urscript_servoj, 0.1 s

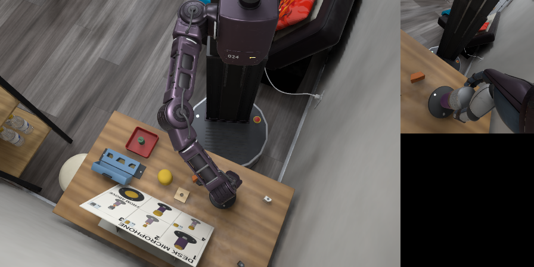R joints 85 10 -118 58 -53 71 63, 507 -27 947, 20 -9 -98, -86 45 -22, 52, tips 13 7 105, 20 71 105, 5 72 106, -8 33 52, -18 33 47. Torso joints 787. Base. Camera 751 -81 2092, -36 -4 -93, -7 100 -2
servoj([1.4816, 0.1761, -2.0644, 1.0039, -0.9305, 1.2472, 1.1080])
rq_move(90)
set_thumb([0.013, 0.007, 0.105])
set_index([0.020, 0.071, 0.105])
set_middle([0.005, 0.072, 0.106])
set_ring([-0.008, 0.033, 0.052])
set_little([-0.018, 0.033, 0.047])
set_torso([0.787])
set_base([0.000, 0.000, 0.0000])

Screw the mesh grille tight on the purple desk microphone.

servoj([1.4806, 0.0809, -2.1014, 0.9234, -1.0117, 1.4153, 0.6653])
set_index([0.020, 0.072, 0.105])
set_ring([-0.008, 0.034, 0.054])
set_little([-0.018, 0.034, 0.049])
set_torso([0.788])
set_base([0.000, 0.000, -0.0004])
